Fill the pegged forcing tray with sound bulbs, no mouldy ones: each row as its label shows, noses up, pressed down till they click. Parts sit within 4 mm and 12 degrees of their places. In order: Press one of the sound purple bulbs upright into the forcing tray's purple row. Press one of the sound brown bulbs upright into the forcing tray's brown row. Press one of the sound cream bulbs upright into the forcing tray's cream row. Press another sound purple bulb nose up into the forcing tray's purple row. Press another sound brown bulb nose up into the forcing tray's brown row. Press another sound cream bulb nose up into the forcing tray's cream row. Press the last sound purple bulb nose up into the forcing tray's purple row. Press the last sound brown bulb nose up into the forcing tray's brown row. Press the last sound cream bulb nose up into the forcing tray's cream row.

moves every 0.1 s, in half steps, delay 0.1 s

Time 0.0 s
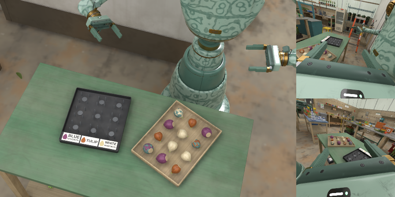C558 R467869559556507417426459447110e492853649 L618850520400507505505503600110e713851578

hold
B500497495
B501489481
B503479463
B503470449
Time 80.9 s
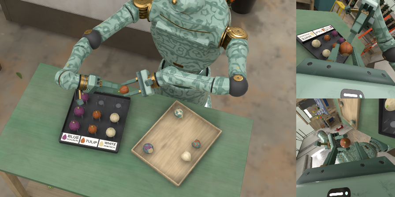C558 R475879495594534502466591525054e444874562 L483882495409539488473464589039e602852484

R542514506502506491500
R540512504502506491500
R534508502501504493500
R523504501501502496500
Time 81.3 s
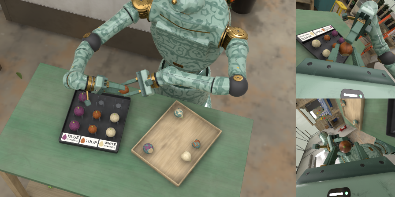C558 R484882496596528498473592527054e443886566 L483882495409539488473464589039e602852484

R513502500500502497460
R506500502500500500460
R502500501500500500460
hold
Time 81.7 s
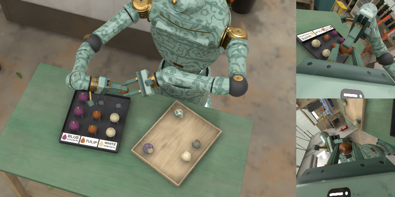C558 R486882496596527497474593528039e443887566 L483882495408538488473464589039e602852484

L502498501500500500530
hold
hold
hold
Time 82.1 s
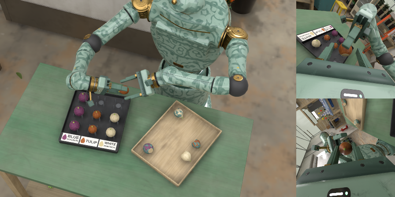C558 R486883496596527497474593528039e443888566 L483882495409539488473464589069e602852484

R493498499499500502500 L511498499
R481500498499500504500 L531494494e530490498
R473504499497502510500 L552496480503490497500e544484500
R466508501492504522500 L569504463509472489500e550482502
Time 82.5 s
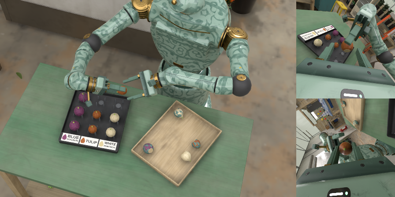C558 R483883495595530497472592527039e443886566 L487882494409539487472463589069e605851484

R464516507489506532500 L575510455513458484485e542476506
R463522511488506540500 L574516450515450481500e526472509
R461528512487506541500 L570522446515446481500e512470510
R462528515487506541500 L568522445517444483500e504466511
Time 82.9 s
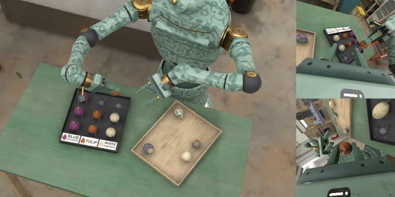C558 R474888497583555488448583521039e438880572 L505885482425553461437460567054e615845485

R465530518487506541500 L568522445518444481500
R468530518486506543500 L568522445516446480500
R470532517487506541500 L567526443516446480500
R470532517487506541500 L567528443516446480500
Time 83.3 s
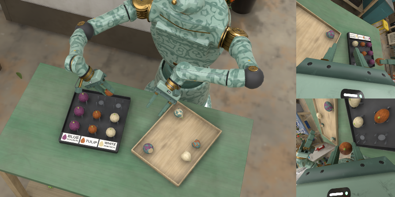C558 R467895500560577478425564516039e433879580 L520890470453567443412463530054e616840487

R470534517487506541500 L567528443516444480500
R474534520487506541500 L565528445515444481500e474484507
R475536518487506541500e489508535 L564530446515446481500
R476538517487506541500 L564530446515446481500
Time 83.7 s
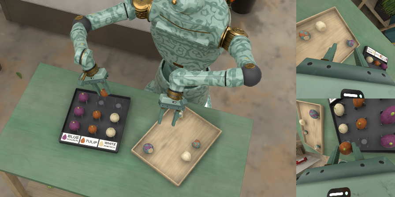C558 R460903504532589466409539515039e430880589 L534897458487579440404475488054e612837488

R479538516488506540500 L563534445516446480500
R480538515488506540500 L561536447516446480500
R483538512488506537500 L559538450515448481500
R488534508489506532500 L555540455513452484500
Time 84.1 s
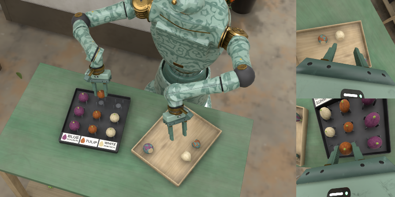C558 R456911507506591458403514517039e428881594 L546904447517585451413490452054e607839488

R494528508494504523500 L543540463510464488500
R498526506497502513500 L529536474505480494500
R499518504498500506500 L516526487
R500508503 L508512496
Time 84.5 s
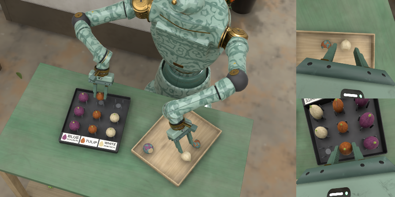C558 R454918508491588454402500519039e428883597 L555913440533587463425500433054e601846486

L502500501500500500500
hold
hold
R500514500 L501506498
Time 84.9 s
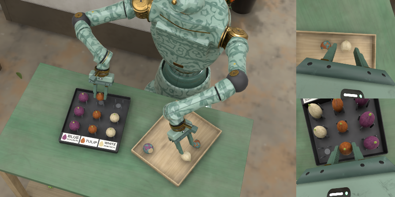C558 R454918508491588454402500519039e428883598 L555913440533587463426500433054e601846486

R500528500499500502500 L501514496500502500500
R500534500 L499524494
R499532502 L501532493500502500500
R499530502 L503536493
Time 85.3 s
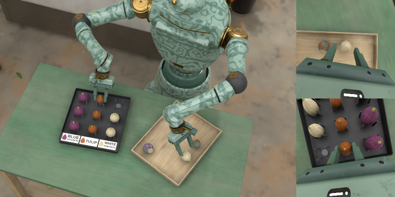C558 R454926508491588453402500519039e429887598 L555919438533587463425500434054e600849485

R502526501 L506540492500502500500
R502524501 L506534492500504500500
R502530501 L505528494
R500538503 L501522496
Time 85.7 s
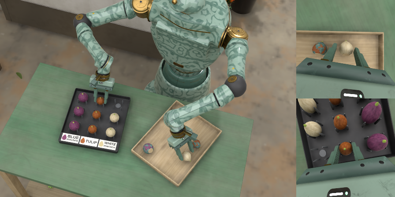C558 R454928507490587451402499519039e429888599 L556926437532587462424500436054e601854484

R500546503 L498514496
R502544501 L498506496
hold
L498500499500500500483
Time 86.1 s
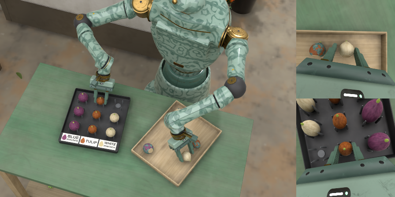C558 R454930508490586451402499519039e429889600 L556928437532587462424500436054e600856484

hold
hold
hold
R502530501 L497498497
R502520501 L497492497
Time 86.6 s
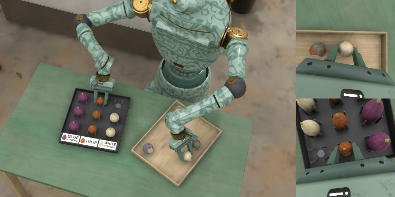C558 R454930508490586451402499519039e429889600 L557928437532587462424500436043e601855484

R502508501 L497482497
R502500501 L497470500
R502492501503500497511 L496458505
R503488500501500498500 L495456509
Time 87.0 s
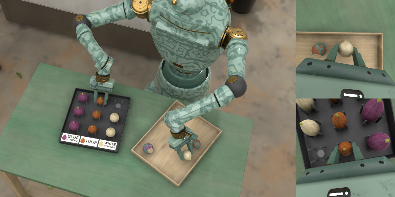C558 R454930508490588453402499519039e429889599 L556923436532587462424500436043e601853484

R503484500 L494462511
R502482501 L494472508
R499476502 L495482506
R499482502
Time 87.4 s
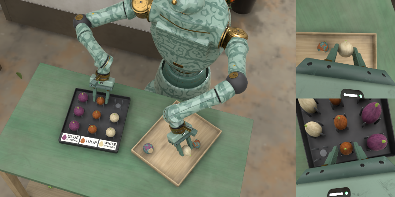C558 R454926508490588453402499519050e429887599 L554916438532587462424500436043e601848485

L499496502
hold
hold
R506482502 L495486509497508503500
R512464502500498497500 L487472516495518506500
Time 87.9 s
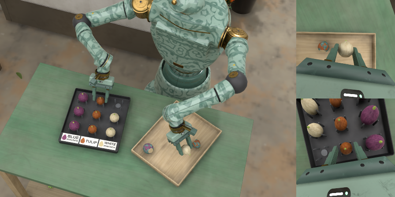C558 R454925508490588453402499519050e429886598 L554915438532587462424500436043e601847485

R522452495505496484500 L476466527494530511500
R530448488515494469511 L464466538491540514500
R538448482520492460500 L457470543490546515500
R542452477521490455500 L454472547490550518500
